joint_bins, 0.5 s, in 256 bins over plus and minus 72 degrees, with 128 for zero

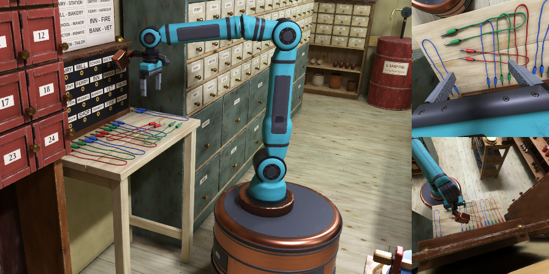R joints -25 -6 103 0 82 25, 549 225 181, 0 0 -100, 0 100 0, 110. Camera -354 1794 678, 35 -86 -36, -92 -39 4

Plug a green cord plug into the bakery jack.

119 122 133 117 111 140 160
